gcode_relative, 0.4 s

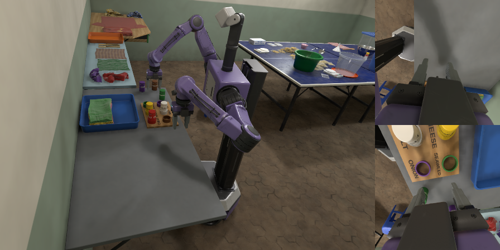R 455 -218 916, 0 0 -100, 98 18 0, 67. L 330 328 992, 0 0 -100, 98 18 0, 47. Base. Camera 471 1236 1632, -16 -81 -57, -99 11 11

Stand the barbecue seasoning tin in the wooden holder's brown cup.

T1 G91 G1 X-3.1 Y-82.6 Z-2.5
